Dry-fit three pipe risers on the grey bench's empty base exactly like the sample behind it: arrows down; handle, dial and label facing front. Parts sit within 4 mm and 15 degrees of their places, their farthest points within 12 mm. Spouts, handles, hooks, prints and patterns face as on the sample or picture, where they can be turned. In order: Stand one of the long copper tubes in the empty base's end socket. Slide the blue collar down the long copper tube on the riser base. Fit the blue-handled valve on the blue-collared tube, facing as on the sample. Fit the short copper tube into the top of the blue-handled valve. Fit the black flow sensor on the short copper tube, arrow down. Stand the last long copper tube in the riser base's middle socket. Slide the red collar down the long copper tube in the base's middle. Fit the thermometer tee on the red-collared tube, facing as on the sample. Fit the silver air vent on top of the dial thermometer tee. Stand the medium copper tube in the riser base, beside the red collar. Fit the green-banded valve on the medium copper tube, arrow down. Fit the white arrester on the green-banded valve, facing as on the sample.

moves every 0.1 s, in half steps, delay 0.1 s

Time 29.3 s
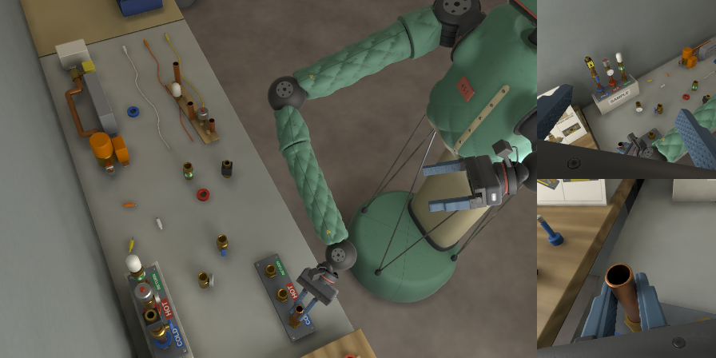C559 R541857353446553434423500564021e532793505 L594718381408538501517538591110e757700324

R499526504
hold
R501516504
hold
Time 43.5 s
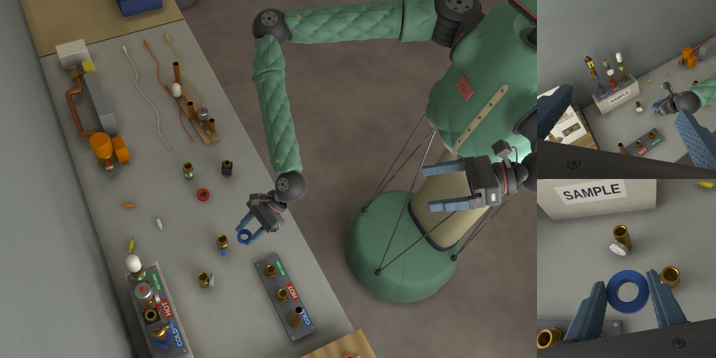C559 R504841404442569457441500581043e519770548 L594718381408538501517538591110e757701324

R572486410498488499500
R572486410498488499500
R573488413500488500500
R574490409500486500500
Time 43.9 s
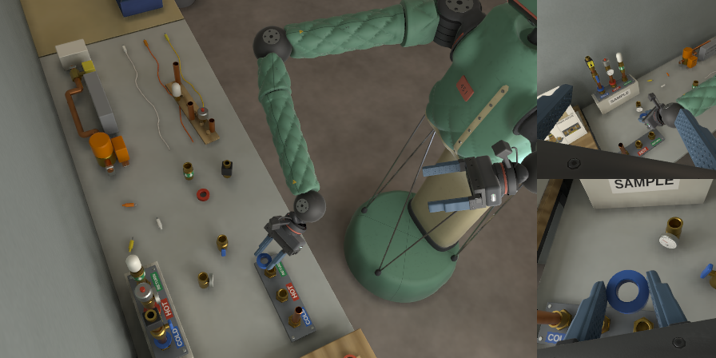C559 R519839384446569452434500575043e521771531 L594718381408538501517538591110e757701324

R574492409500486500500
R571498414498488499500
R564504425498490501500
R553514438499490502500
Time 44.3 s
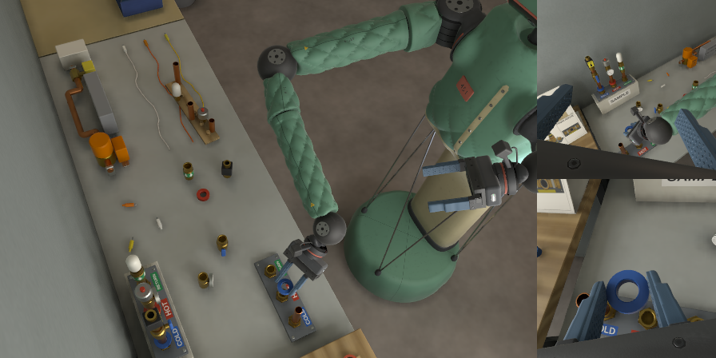C559 R535839363451569447427500568043e526773509 L594718381408538501517537591110e757700324

R541518453500492500500
R522520473500494500500
R514518487
R504512499
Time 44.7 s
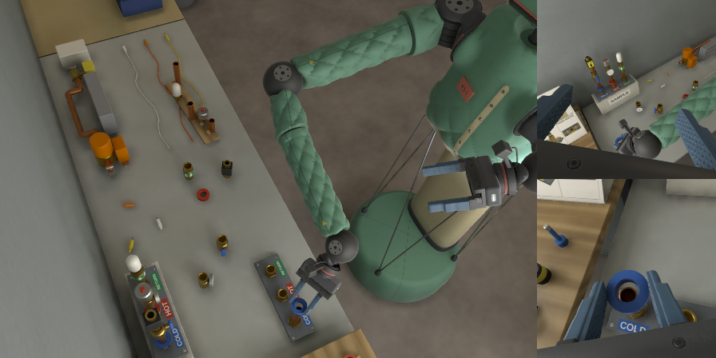C559 R542843354454569445423500564043e529776502 L594718381408538501517537591110e757700324

hold
hold
hold
hold
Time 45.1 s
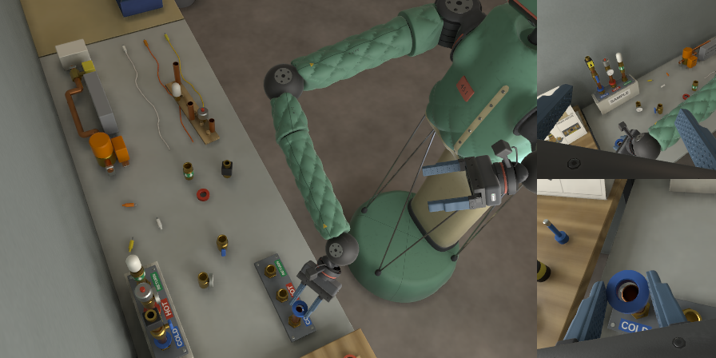C559 R542844354454569445423500564043e529776501 L594718381408538501517538591110e757700324

hold
R501496504
hold
hold
hold
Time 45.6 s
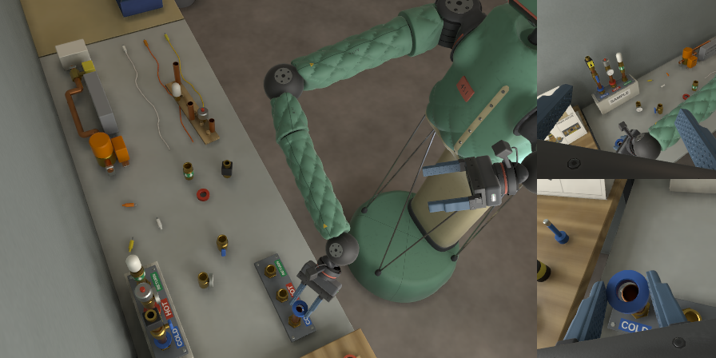C559 R543844354454569445423500564043e529776502 L594718381408538501517537591110e757700324

R499502504
R497506503
R497510503e505506491
R499512502e505504489
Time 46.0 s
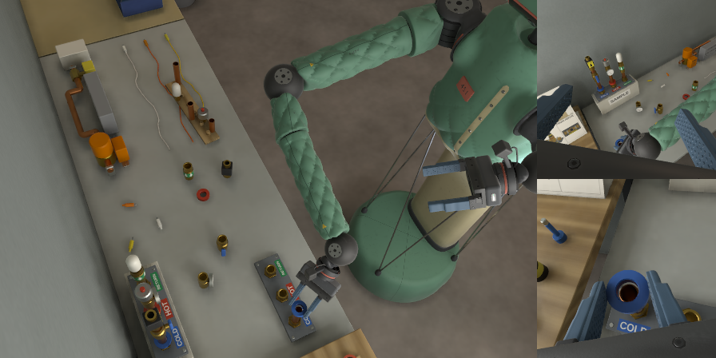C559 R542845354454569445423500564043e529777502 L594718381408538502517538591110e757700324

R501516502e507512490
R503524503
R501538502
R501548502
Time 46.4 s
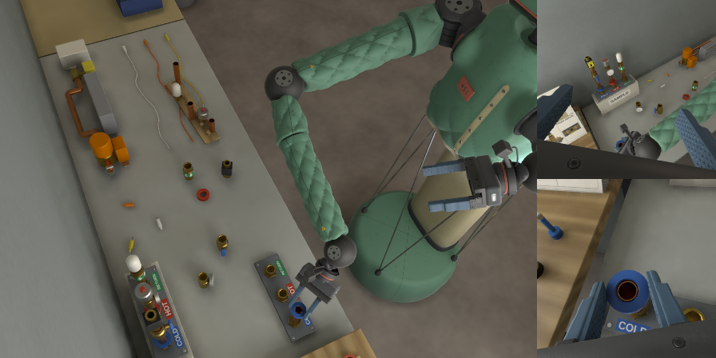C559 R542850354454569444423500564043e529778501 L594718381408538501517538591110e757700324

R499554504
R501558504
R499556504
R501554504
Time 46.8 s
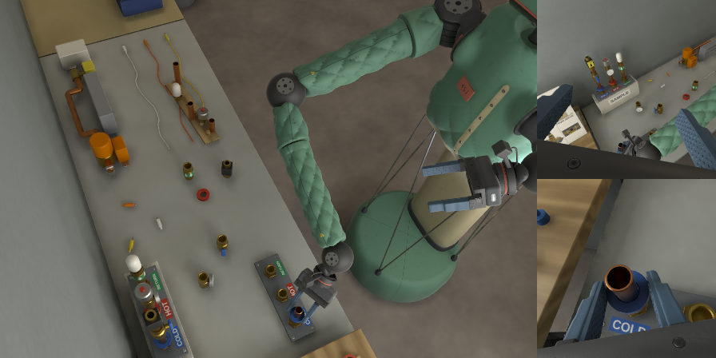C559 R542861354454569444423500564043e531784501 L594718381408538502517537591110e757700324

R501544504
R499532504
R499518504
hold
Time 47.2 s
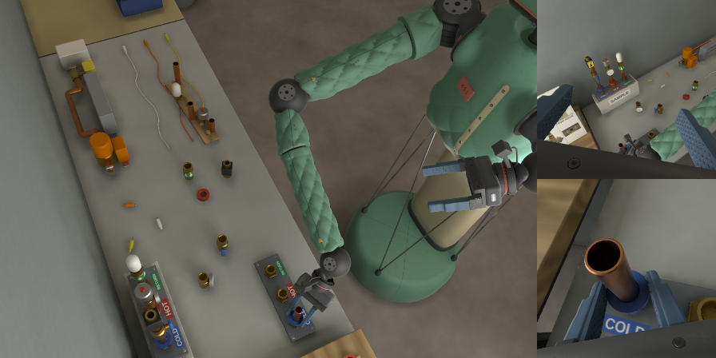C559 R542869354454569444423500564043e533790500 L594718381408538501517537591110e757700324

hold
hold
R501500504501500498517
R501498504
hold
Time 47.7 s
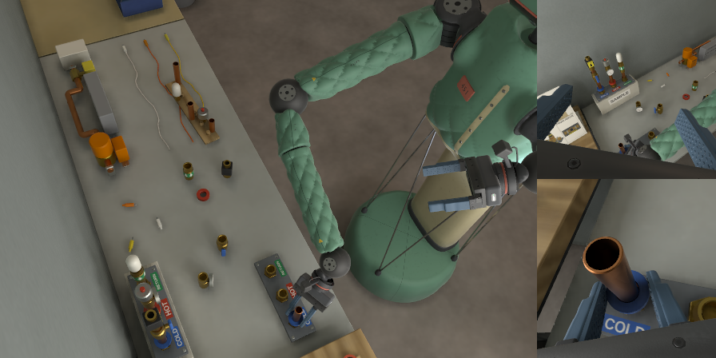C559 R542869354454569444423500564043e533790500 L594718381408538502517537591110e757700324

L503496505
hold
hold
hold
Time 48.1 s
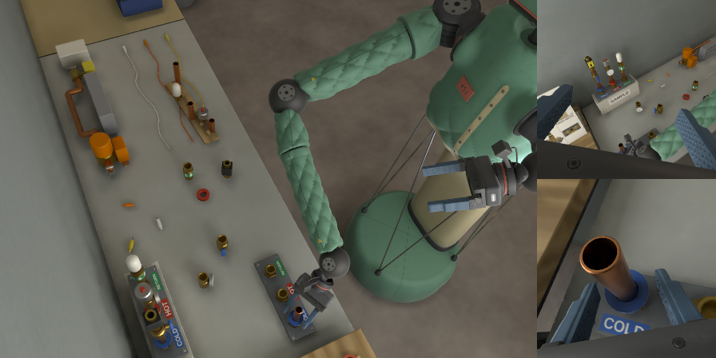C559 R542869354454570445423500564060e533790500 L594718381408538502517538591110e757700324

hold
hold
R506488508
R512478516
R519466526
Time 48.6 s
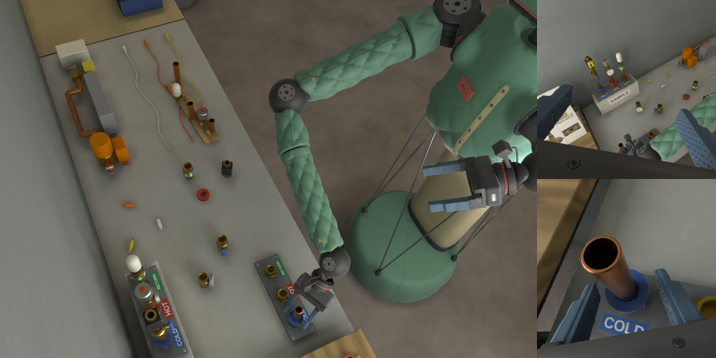C559 R542869355454570445423500564060e533790501 L594718381408538502517537591110e757700324

R526458533
R527456535
R525456534
R512464531500506500500
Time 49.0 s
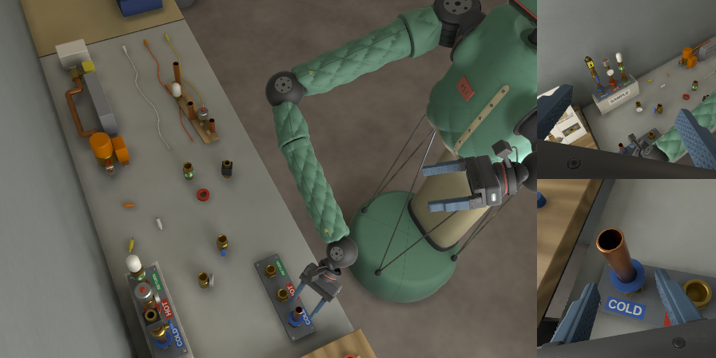C559 R547861360454570444423500564060e530786505 L594718381408538502517538591110e757700324

R500472527500512500500
R484480533500520500500
R465482540500526500500
R450484550500534500500
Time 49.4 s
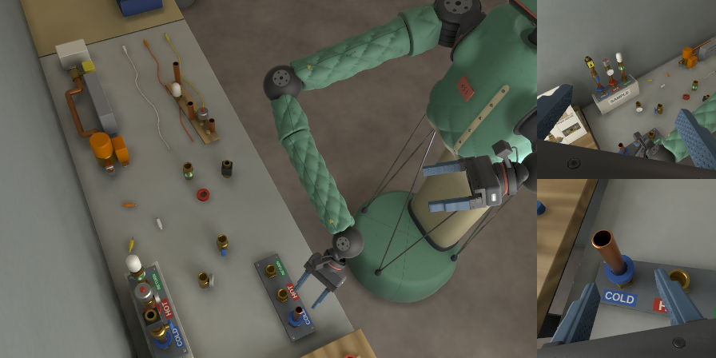C559 R546855367449569449430500571060e528785509 L594718381408538502517537591110e757700324

R441486554500538500500
R436490554500540500500
R434492554500540500500
R432494555500542500500
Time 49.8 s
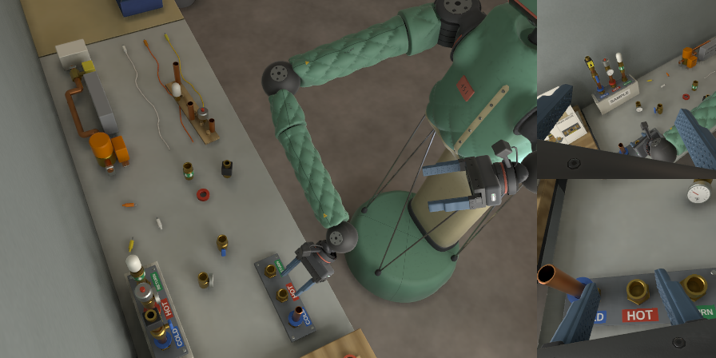C559 R534853378438570465452501587060e527786514 L594718381408538502517538591110e757700324

R433494551500540500500e501506504
R433496551502540501500e501506504
R434496554502540501500e502508501
R434498556500542500500e503514503
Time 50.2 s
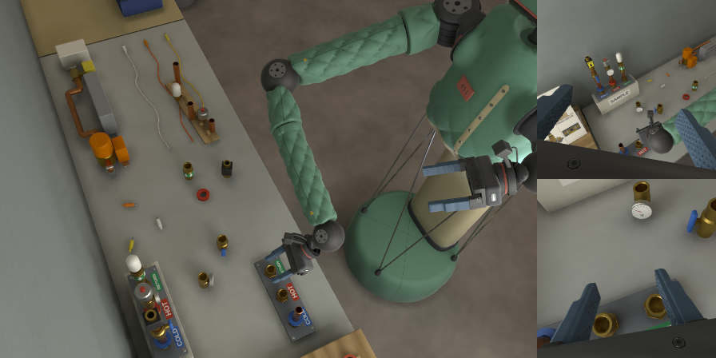C559 R522853387431570481474501597060e527786516 L594718381408538502517537591110e757700324

R434496554500542500500e502508499
R434500554500542500500e505514497
R437498552500540500500e505514497
R437502552500540500500e506514495
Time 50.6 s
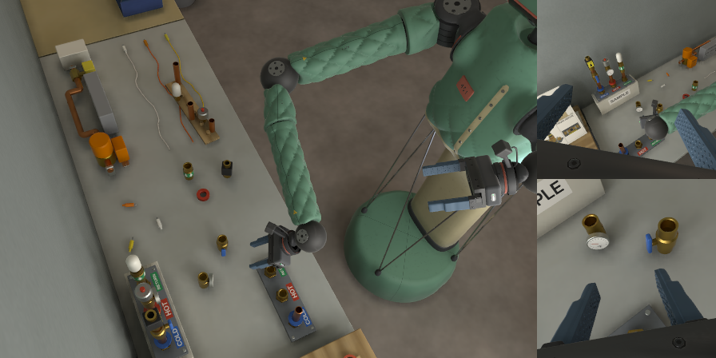C559 R508853398429570503504500600060e527788519 L594718381408538501517538591110e757700324

R437502551500540500500
R442506550500538500500
R449508546500534500500
R458512538500530500500
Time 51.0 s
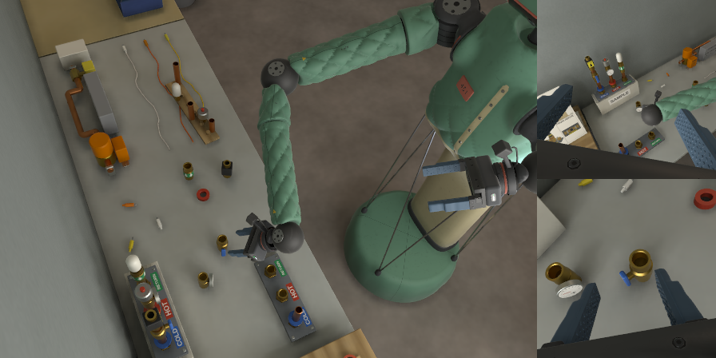C559 R494854408433571523532500595060e527790520 L594718381408538502517538591110e757700324

R466514530500524500500
R482514520502518501500
R493512510499512502500
R499506504
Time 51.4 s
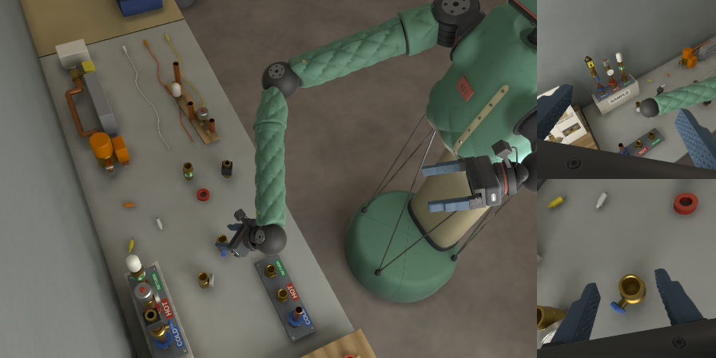C559 R487858414438571535549500587060e528793519 L594718381408538501517538591110e757700324

hold
R501498504500500500500
hold
R501498502500500500491
R499506504
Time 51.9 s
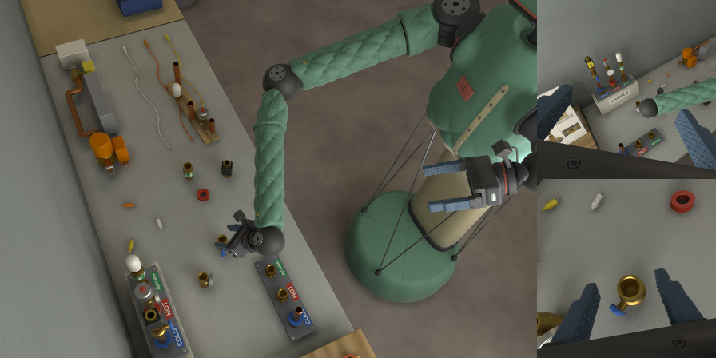C559 R487859414439570536551500586060e529794519 L594718381408538502517538591110e757700324

R496518505501500498500
R493532510
R488538511
R488534511
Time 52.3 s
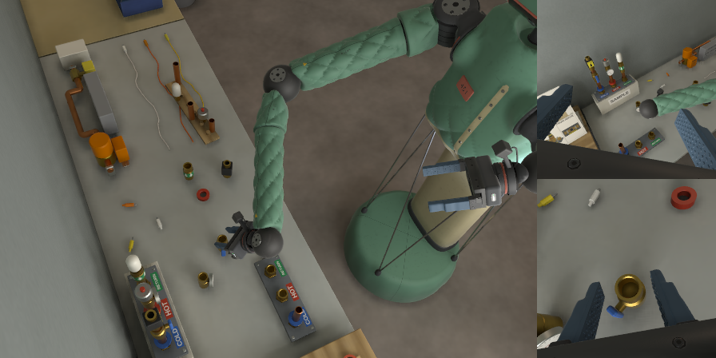C559 R486863415440571537551499586051e529796519 L594718381408538502517537591110e757700324

R491522508
R496512505
hold
hold
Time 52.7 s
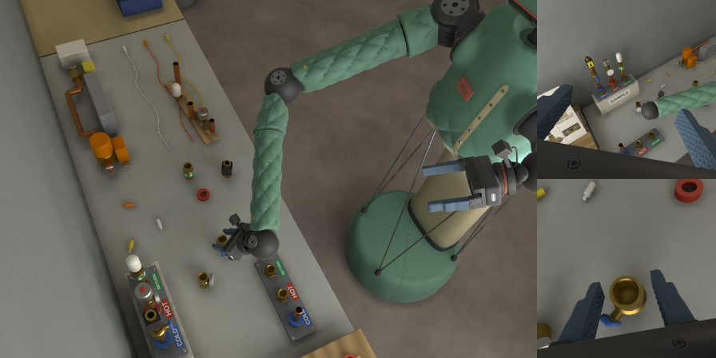C559 R484869416440571537551499586051e530798519 L594718381408538501517538591110e757700324

hold
R501498502500500500460
R501498502500500500460
R501496502500500500460
R503498503500500500490
